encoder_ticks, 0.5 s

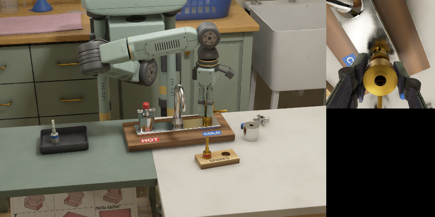R joints 35 114 -68 113 -59 99 19, 567 193 89, 1 1 -100, -92 40 0, 38. Torso joints 519. Camera 2087 -124 838, -89 10 -44, 12 99 -2
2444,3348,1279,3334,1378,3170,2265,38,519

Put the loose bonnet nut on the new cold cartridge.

2443,3346,1264,3342,1370,3161,3007,29,519
